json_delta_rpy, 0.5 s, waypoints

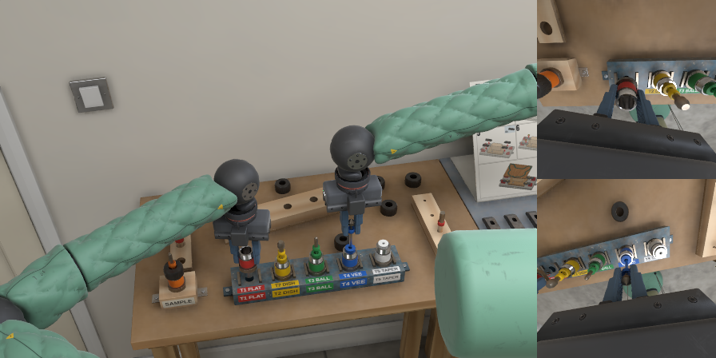R 669 -81 148, 0 0 -100, -20 -98 0, 15. L 714 141 105, 0 0 -100, -44 -90 1, 33. Base. Camera -167 324 1041, 75 -21 -63, -32 -95 -7

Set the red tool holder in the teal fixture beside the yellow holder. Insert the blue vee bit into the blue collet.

{"right": {"position": {"x": -0.2, "y": 0.3, "z": -34.6}, "rotation": {"roll": 0.1, "pitch": -0.2, "yaw": -0.3}, "grip": 0.00}, "left": {"position": {"x": 0.1, "y": 0.3, "z": -35.0}, "rotation": {"roll": -0.1, "pitch": -0.3, "yaw": 0.5}, "grip": 0.00}, "base": {"forward": 0.1, "left": 0.1, "turn_left": 0.0}}
